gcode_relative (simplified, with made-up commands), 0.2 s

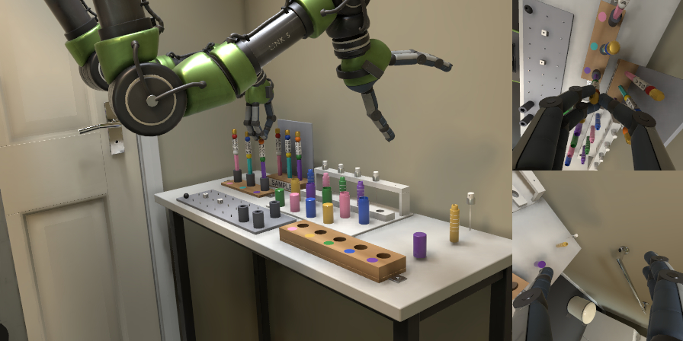R 579 -349 300, 78 -24 -58, 47 -39 79, 126, tips 0 -75 146, 12 74 147, -12 74 147. L 656 224 166, 0 0 -100, 98 21 0, 0, tips 0 9 144, 12 -12 147, -12 -2 144. Base. Camera -174 -952 416, 55 80 -24, 81 -58 -7

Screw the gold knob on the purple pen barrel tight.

T2 G91 G1 X-0.8 Y-0.1 Z1.0 A0.1 B0.0 C5.0 S0.0
T2 M100 (thumb) 0.0 2.8 1.4
T2 M100 (index) 0.0 -4.4 2.1
